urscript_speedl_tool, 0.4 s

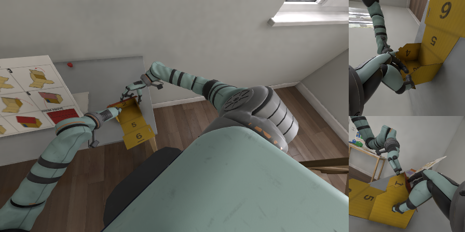R -174 504 329, -29 76 -58, -85 -49 -22, 49, tips 13 -2 104, 13 82 104, 5 37 63. L -242 494 263, -33 75 58, -83 6 -55, 1, tips 14 -29 90, 16 -47 90, 5 -38 53. Base. Camera 584, 8 89 45, 100 -9 0

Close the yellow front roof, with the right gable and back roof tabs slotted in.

speedl(in_tool([0.000, 0.000, 0.000, 0.00, 0.00, 0.00]), a=5) # right
rq_move(147) # right
set_thumb([0.000, 0.000, 0.000]) # right
set_index([0.001, -0.003, -0.001]) # right
set_middle([0.000, 0.000, 0.000]) # right
speedl(in_tool([0.086, -0.014, -0.105, 0.01, 0.34, -0.57]), a=5) # left
rq_move(166) # left
set_thumb([-0.002, 0.031, 0.004]) # left
set_index([-0.003, -0.037, 0.002]) # left
set_middle([0.000, 0.002, 0.016]) # left
set_base([0.000, 0.000, 0.000])
